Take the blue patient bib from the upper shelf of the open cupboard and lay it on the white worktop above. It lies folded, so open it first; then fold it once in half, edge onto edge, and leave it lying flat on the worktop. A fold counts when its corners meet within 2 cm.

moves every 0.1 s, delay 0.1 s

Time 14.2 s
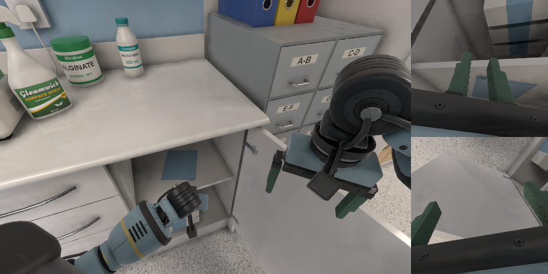C540 R544579299500600500409500541110e604545253 L488657343505588548401500510022e425621270 E524541

L500499499
hold
hold
R500499500
L500500501
L498500510501499500500
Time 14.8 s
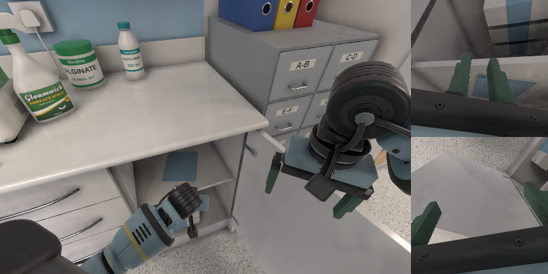C540 R544580299500600500409500541110e604547254 L488659343505588548400500510022e428621267 E524541

L496499522503498500500
L493499536505498500500
L490499547506497499500
L489499553507497499500
L489498554507496499500
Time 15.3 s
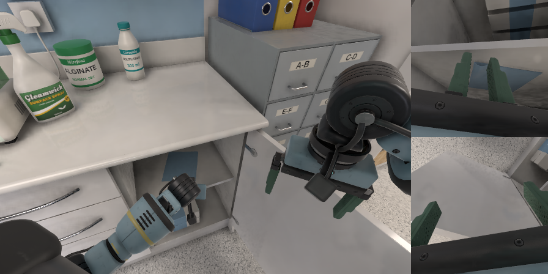C540 R544580299500600501409500541110e604547254 L485659357503584554400500507022e430619274 E524541

L489498554507496500500
L489498553507497500500
L491499544506498500500
L493499531504498499500
L496499517503498499500
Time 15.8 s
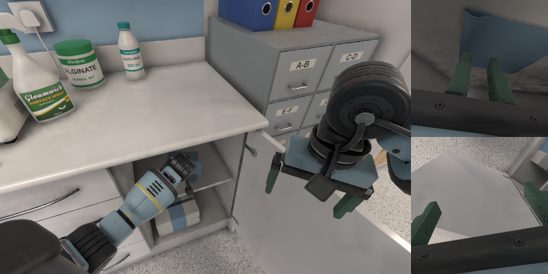C540 R544580299500600501409500541110e604547253 L479659385500577563400500501022e436612287 E524541

hold
L500500501
hold
hold
L501504507500501500500
L501509516500502500500
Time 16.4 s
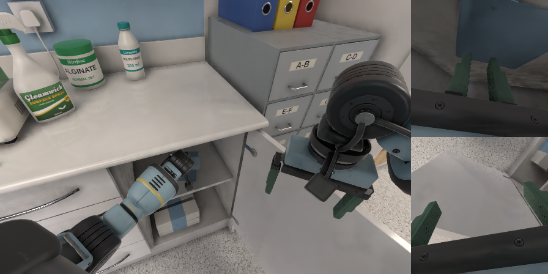C540 R544580299500600501409500541110e604547254 L478659389500576565400501499022e437611289 E524541

L501513522500502500500
L501516523500502500500
L501515517
L501512508
L500511502
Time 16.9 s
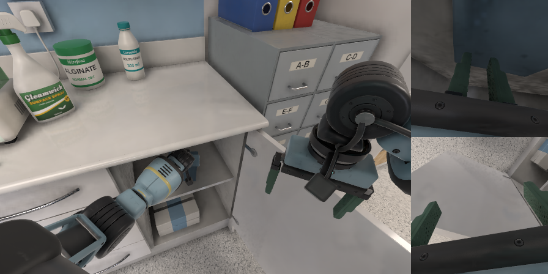C540 R544580299500600501409500541110e604547254 L479666399502576565400500502022e444604298 E524541

L499511500
L500508500
hold
hold
L500504499499500500490
L500504499499500500490
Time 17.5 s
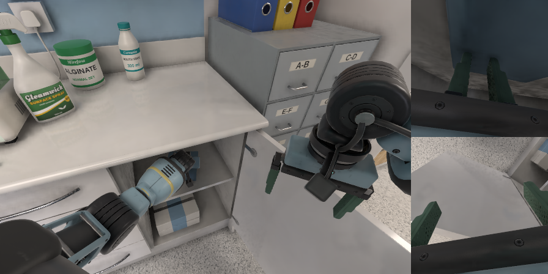C540 R544580299500600501409500541110e604547254 L479669400502575566400500502023e447602299 E524541

L500504499499500500490
hold
L500504499500500500495
hold
L500503498499500500503
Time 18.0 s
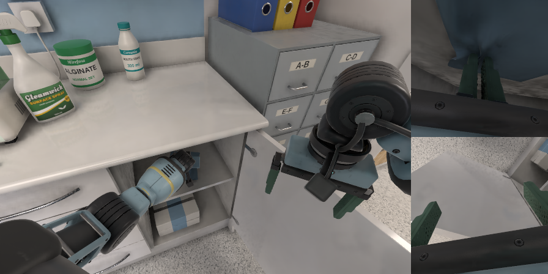C540 R544580299500600501409500541110e604547254 L479669400502575566400500502006e447602299 E524541

L500503498499500500495
hold
L499504499
hold
hold
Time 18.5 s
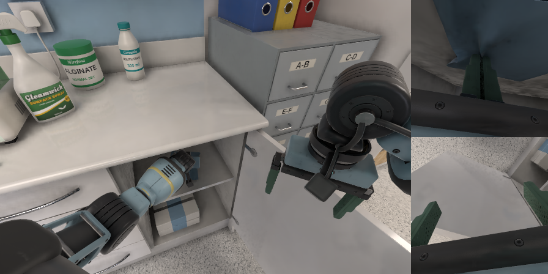C540 R544580299500600501409500541110e604547254 L479669400502575566400501502002e447602299 E524541

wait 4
L499497498
L499489498
L500481500
L500479500
L500487500
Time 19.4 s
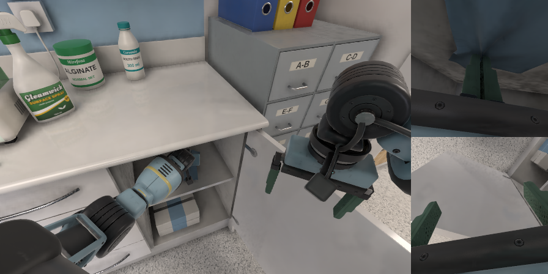C540 R544580299500600501409500541110e604547254 L479664400502576565400500502002e444604298 E524541

L500496500
hold
hold
L500498489
L501496475e482517483
L500494461
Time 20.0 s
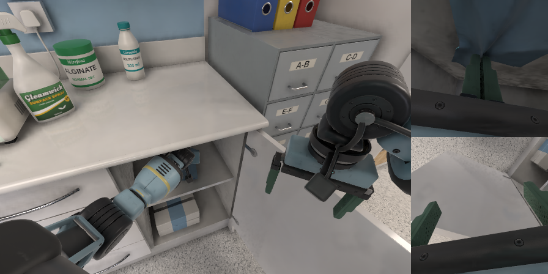C540 R544580299500600500409500541110e604547253 L479661398502576565400500502002e442605296 E524541

L500492452
L501491448501501500500
L500491447501503500500
L500492446501507499500
L501493447502511499500
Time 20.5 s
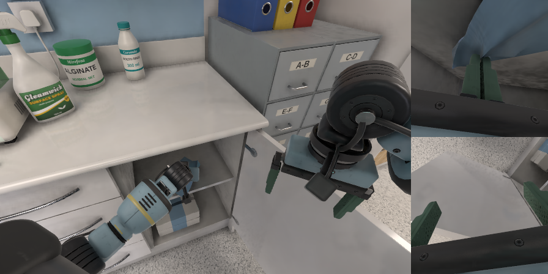C540 R544580299500600500409500541110e604547254 L479656373503575566400501504002e428617278 E524541

L501494449503515499500e461504469
L501494452503517499500e457498474
L500495455503518499500
L500496458503519498500
L500496459503519498500
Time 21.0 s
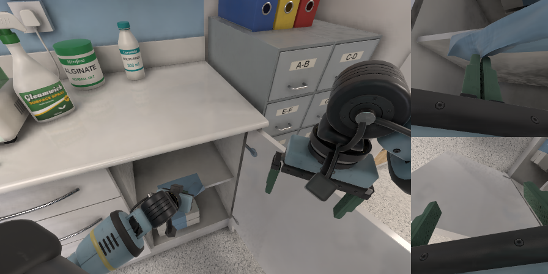C540 R544580299500600500409500541110e604547254 L480652346522571566405501530002e408618262 E524541

L500496459503519498500
L500496458503519499500
L500496459503518499500
L500496459503518498500
L500495460503517498500
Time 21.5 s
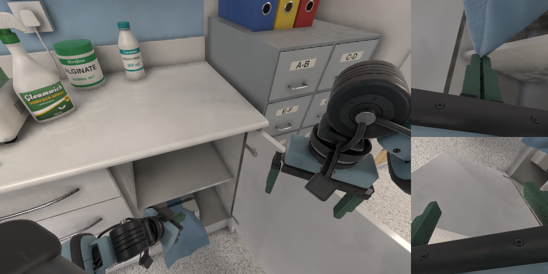C540 R544580299500600501409500541110e604547254 L480650323546567558421501562002e388610254 E524541

L500496467502514499500
L500498477501510499500
L500499488501506500500
L500500496500502500500
hold
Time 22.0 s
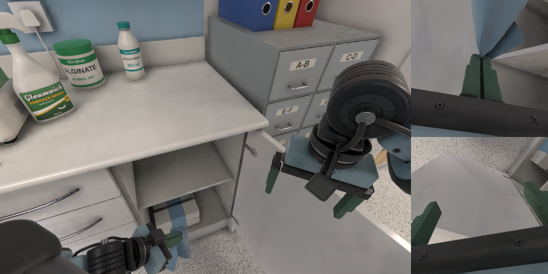C540 R544580299500600500409500541110e604547254 L480648308560564548437500578002e378602252 E524541

hold
hold
hold
hold
hold
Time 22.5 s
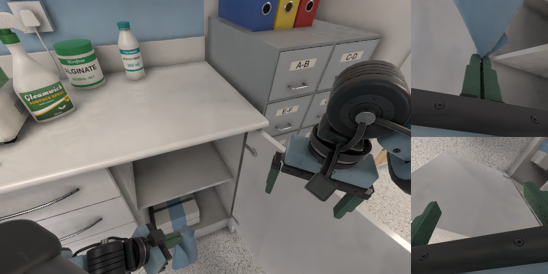C540 R544580299500600501409500541110e604547254 L480648308560564548437500578002e378602252 E524541

hold
hold
hold
hold
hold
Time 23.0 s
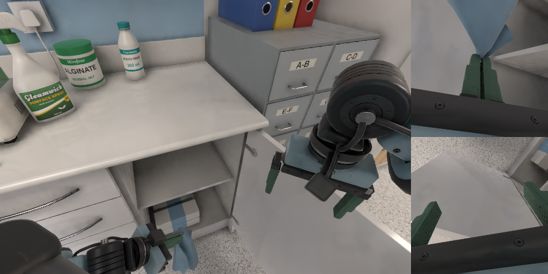C540 R544580299500600501409500541110e604547254 L480648308560564548437500578002e378602252 E524541

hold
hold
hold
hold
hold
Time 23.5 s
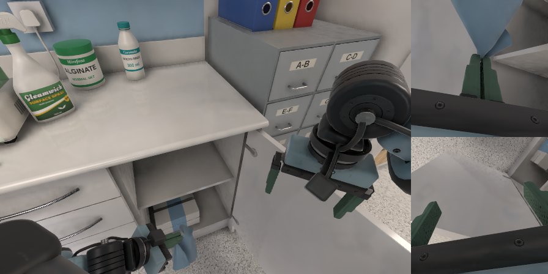C540 R544580299500600501409500541110e604547254 L480648308560564548437500578002e378602252 E524541

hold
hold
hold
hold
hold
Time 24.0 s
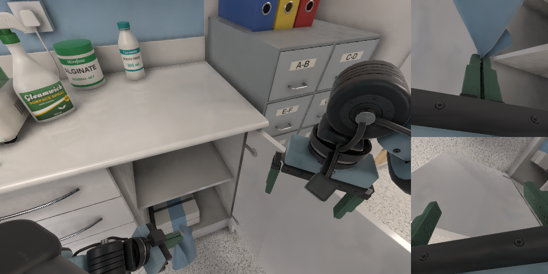C540 R544580299500600501409500541110e604547254 L480648308560564548437500578002e378602252 E524541

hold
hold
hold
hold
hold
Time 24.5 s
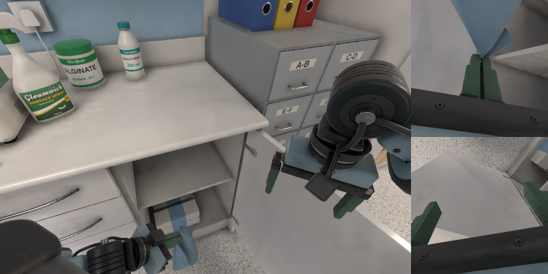C540 R544580299500600501409500541110e604547254 L480648308560564548437500578002e378602252 E524541

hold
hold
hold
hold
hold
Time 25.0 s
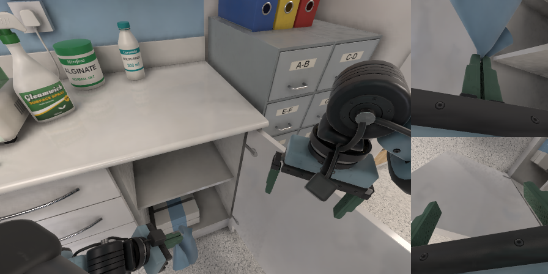C540 R544580299500600501409500541110e604547254 L480648308560564548437500578002e378602252 E524541

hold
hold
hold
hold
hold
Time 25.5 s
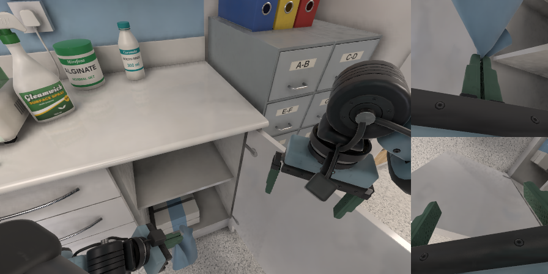C540 R544580299500600501409500541110e604547254 L480648308560564548437500578002e378602252 E524541

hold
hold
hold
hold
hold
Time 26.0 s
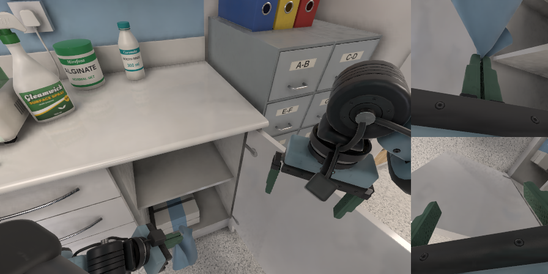C540 R544580299500600501409500541110e604547254 L480648308560564548437500578002e378602252 E524541

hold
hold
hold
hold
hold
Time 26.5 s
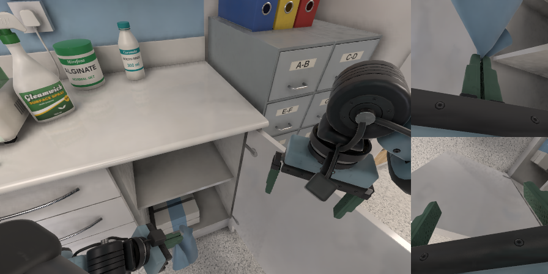C540 R544580299500600501409500541110e604547254 L480648308560564548437500578002e378602252 E524541

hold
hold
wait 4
E503500
E519500
E542500
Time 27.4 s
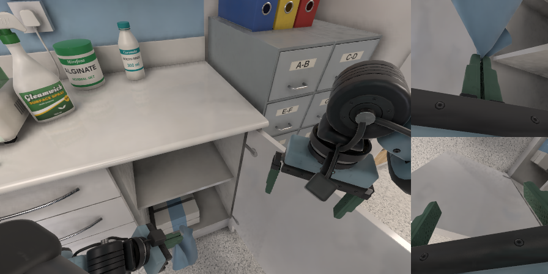C540 R544580299500600501409500541110e604547253 L480648308560564548437500578002e378602252 E525541

E558500
E554500
hold
hold
hold
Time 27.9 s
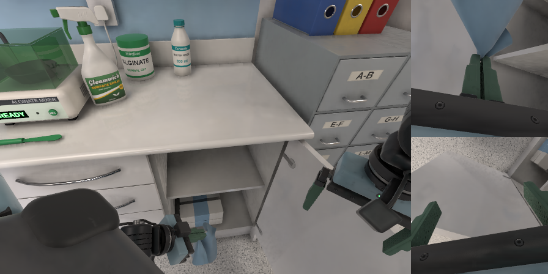C540 R559580287500600501421500561110e606547229 L499648311569564533457500590002e386602280 E538541

hold
hold
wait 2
R497498504499503502460e498493503 L500489501501504500500
R494495508497506505460e497486505 L500476503502508500500
R491492513495510508460e493483510 L501463505502513499500
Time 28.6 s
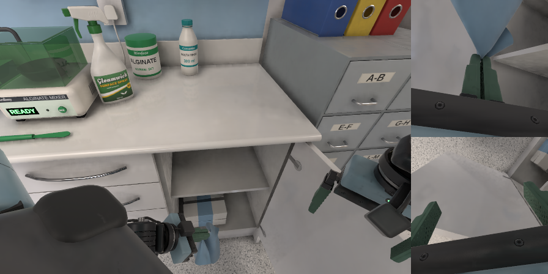C540 R559580286499600500423499564108e606546227 L500646311571564531460500592002e386600284 E539541

R488491516494513509460e491485511 L502454505502516499500
R487489517495514510460e490490512 L502449505502518499500
R487489517495514511461 L501449504502518499500
R488490517494513511500 L501449504503518499500
R488489518494513510500 L501449505503518499500
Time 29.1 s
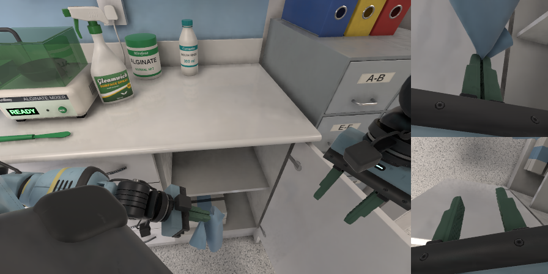C540 R553575294481598492440495580036e601540233 L501623313577562512488496599002e383576307 E539541

R487490518494513510500 L501449505502516500500
R487490517495513510500 L501449506502514500500
R487489518495514510500 L502449507501510502500
R487488518494514510500 L502448508500506504500
R487489519494514510500 L501448508500501506500
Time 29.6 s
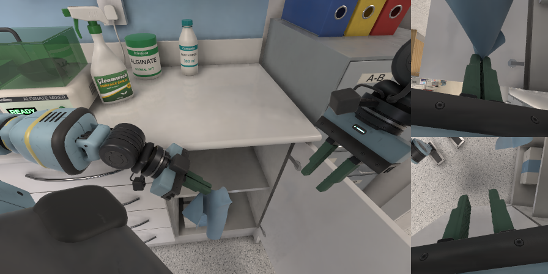C540 R547569304461591489462495592026e595540240 L502595316577563494515491598002e383553317 E539541

R488489519495514510500 L501449510500497507500
R490491515496512508500 L502450512499493509500
R493493511497508506500 L502452513499491510500
R496496507498504504500 L501460511500491509500
L501471508500493507500
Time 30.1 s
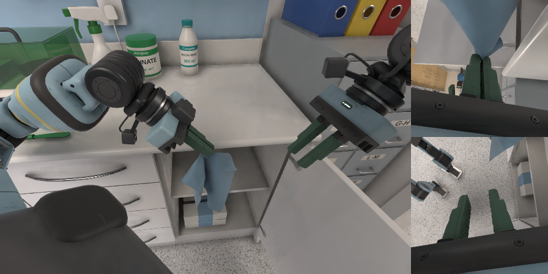C540 R541564312444583491484500599026e589540245 L502568322567574499509493599002e394558325 E539541

L500484505500496504500
L500494502
hold
hold
hold
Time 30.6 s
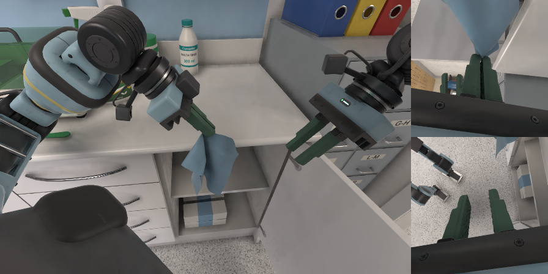C540 R540563313443582491485500599026e588540245 L502560325562578504502493600002e403558331 E539541

hold
hold
hold
hold
hold
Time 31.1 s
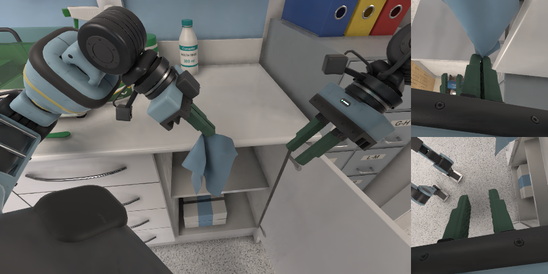C540 R540563313443582491485500599026e588540245 L502560325562578504502493600002e403558331 E539541

hold
hold
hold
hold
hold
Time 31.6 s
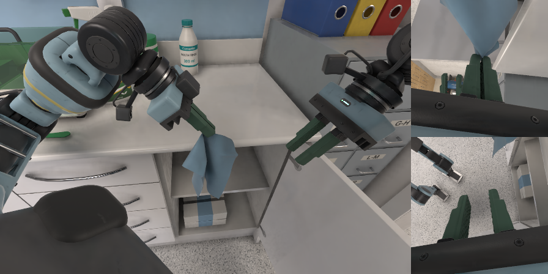C540 R540563313443582491485500599026e588540245 L502560325562578504502493600002e403558331 E539541

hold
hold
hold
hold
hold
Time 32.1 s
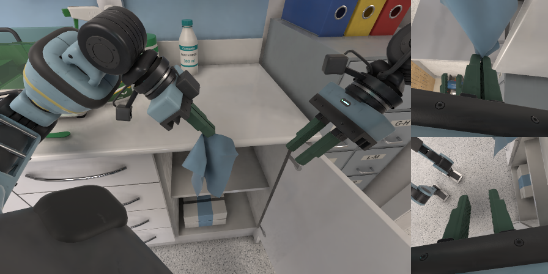C540 R540563313443582491485500599026e588540245 L502560325562578504502493600002e403558331 E539541

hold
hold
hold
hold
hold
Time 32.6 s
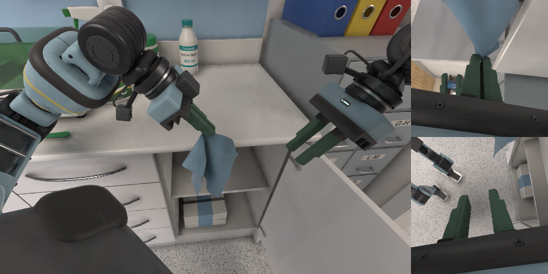C540 R540563313443582491485500599026e588540245 L502560325562578504502493600002e403558331 E539541

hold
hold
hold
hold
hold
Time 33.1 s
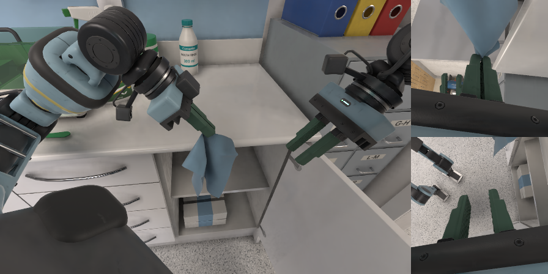C540 R540563313443582491485500599026e588540245 L502560325562578504502493600002e403558331 E539541

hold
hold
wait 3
L499502503500503502500
L497504506500507504500
L496505511500512506500
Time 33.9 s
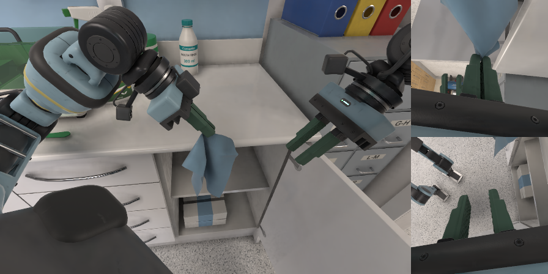C540 R540563313443582491485500599026e588540245 L502561325562579503504493600002e404558331 E539541

L494506514501514508500
L494508520501513509500
L494509525501510509500
L494511530501506508500
L494510533502503508500
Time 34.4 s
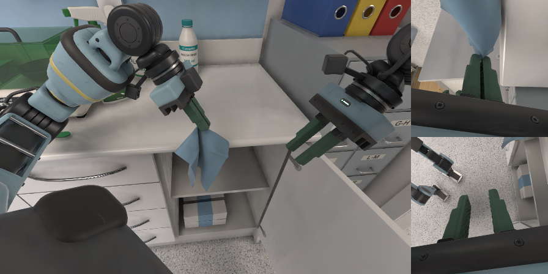C540 R540563313443582491485500599026e588540245 L499564334549587491526495596002e409559333 E539541

L495510533502502508500
L496509533502502507500
L498510533502502506500
L499509533502502505500
L501508532502501504500
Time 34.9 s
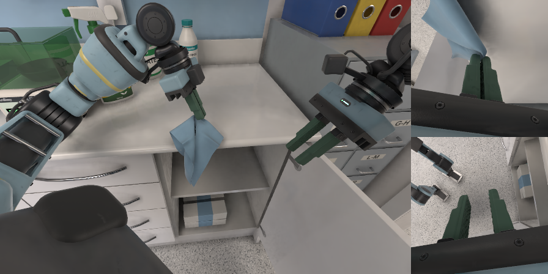C540 R540563313443582491485500599026e588540245 L497570352537593491532497595002e415559335 E539541

L502507531502501503500
L503507531501502502500
L504507532501502501500
L506507531501501501500
L507506530501501501500
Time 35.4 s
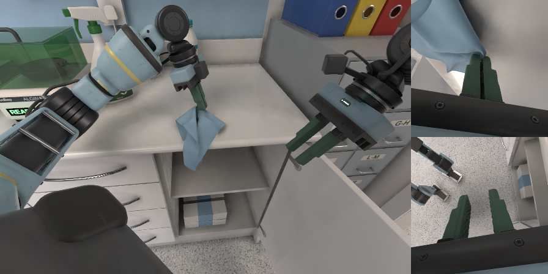C540 R540563313443582491485500599026e588540245 L498574369531595491535497594002e424558338 E539541

L508506527501502501500
L509505524
L510504522501501500500
L510505521
L511505520501501500500
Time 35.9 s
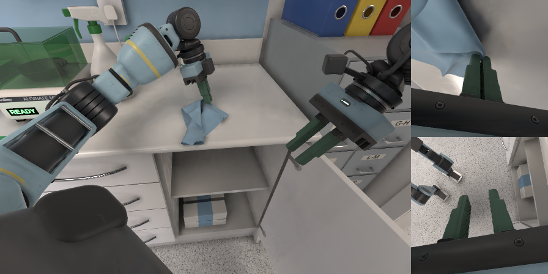C540 R540563313443582491485500599026e588540245 L502577383530595491538497593002e435556340 E539541

L512504520
L513504520
L512504520501501500500
L511504518
L510503516
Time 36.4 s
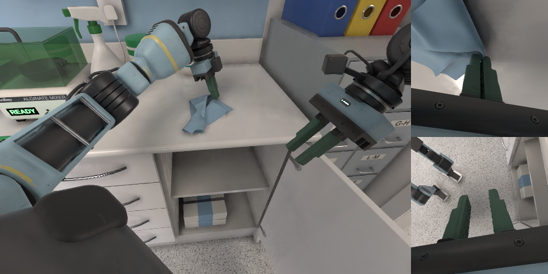C540 R540563313443582491485500599026e588540245 L508579394530595491539497592002e449550340 E539541

L506502509
L502501503
hold
L499500500
hold
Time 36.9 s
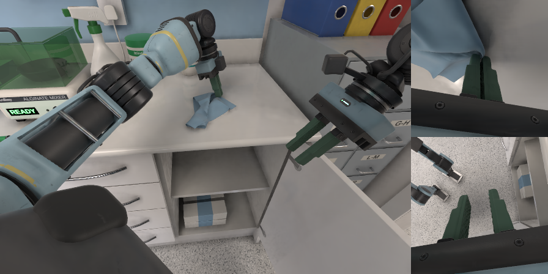C540 R540563313443582491485500599026e588540245 L511580399530595491540496592002e457546339 E539541

L500500500500500500520
L500501500
hold
hold
L500497500
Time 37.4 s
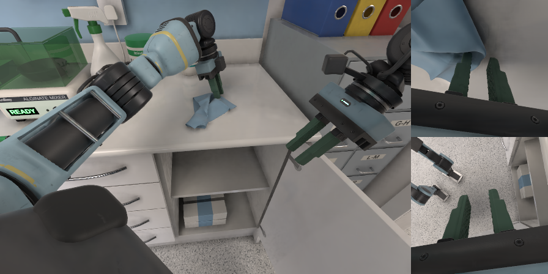C540 R540563313443582491485500599026e588540245 L511581398530595491540496592022e456546339 E539541

L499489499
L498480496
L494473488500497500500
L490471478499493501500e468504503
L487481471499489501500
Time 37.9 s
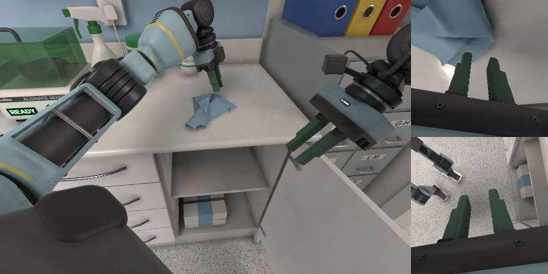C540 R540563313443582491485500599026e588540245 L509571395530595492537496593022e453545340 E539541

L486494467498486502500
R500500500 L485501464498484502500e458513499
L485502462498484502500e459508497
L483502460498483502500e459503495
L483502459498483502500e462500494
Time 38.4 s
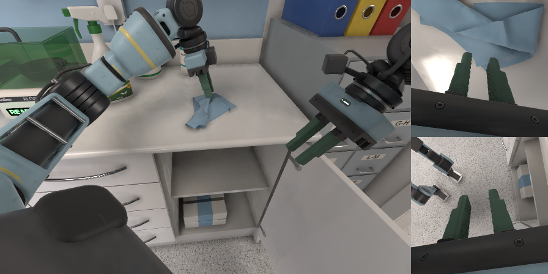C540 R540563313443582491485500599026e588540245 L502568376528596499510498599022e432551340 E539541

L484502460498483502500e467500493
L484502461498484502500
L487501467498486501500
L490501476498490501500
L495501486499494501500
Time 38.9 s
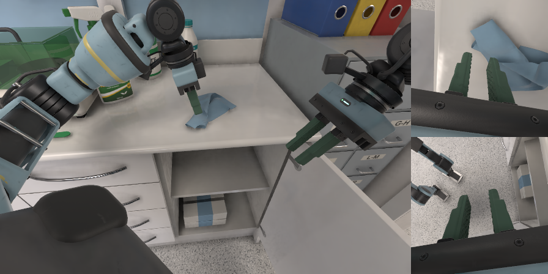C540 R540563313443582491485500599026e588540245 L494569357525597505482499598022e415551337 E539541

hold
hold
L499507499499502504496
L498514498500503508500
L498519497501504511500e509498503
